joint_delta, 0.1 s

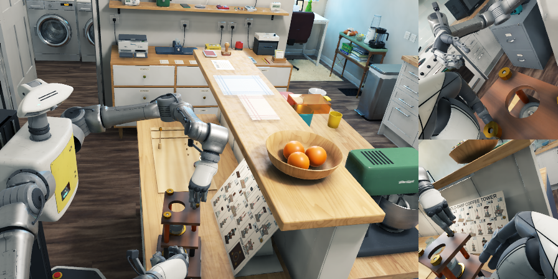R joints 20 69 3 88 -53 78 -169, 525 -361 1090, -29 82 -50, 94 33 0, 19, tips 16 33 134, 25 69 135, 6 68 135, -11 69 131. L joints 98 31 -65 84 121 -70 -36, 601 -115 1076, 1 0 -100, 31 95 0, 9, tips 16 -34 134, 16 -70 135, 7 -49 68, -11 -46 61. Torso joints 641. Base. Camera 591 -1080 1888, 3 86 -50, 100 1 8

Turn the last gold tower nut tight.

R499500501503500499501501t500500500i500500500m500500500r500500500 L492462535430534409377491t500487496i502514496m500500500r500499500 B500500500
